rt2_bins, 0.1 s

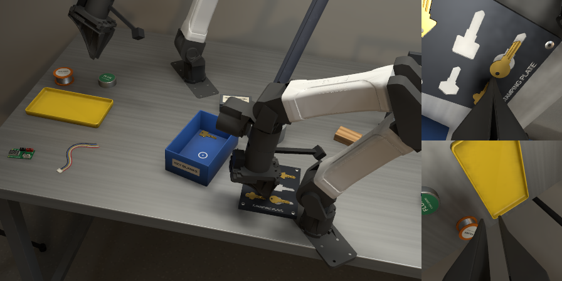R 339 -299 142, 48 -1 -88, 70 61 37, 16. L 121 200 25, 9 -4 -100, 39 92 0, 0. Camera 589 763 796, -37 -66 -66, -89 45 5

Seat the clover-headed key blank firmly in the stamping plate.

0 128 128 128 128 128 128 200 128 128 128 128 128 128 255
